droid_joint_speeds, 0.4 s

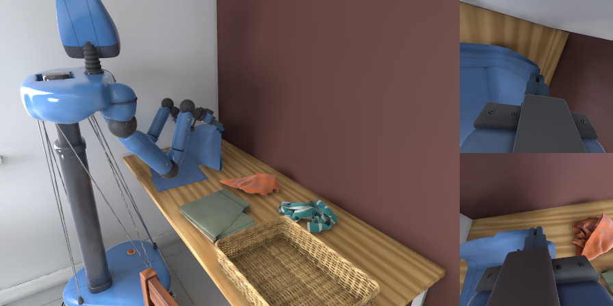R joints -24 31 126 -16 -104 7, 603 -45 275, 81 8 -58, 9 -100 0, 4. L joints 20 23 120 13 -106 81, 590 353 145, 61 0 -79, 79 6 61, 4. Torso joints 530. Base. Camera -128 -1488 805, 44 80 -39, 87 -48 0

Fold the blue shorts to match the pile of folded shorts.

[-0.02, 0.00, 0.05, -0.02, -0.03, -0.01, 1.00, 0.01, -0.01, 0.05, 0.01, -0.03, 0.00, 0.99, 0.000, -0.029, 0.000, -0.001]
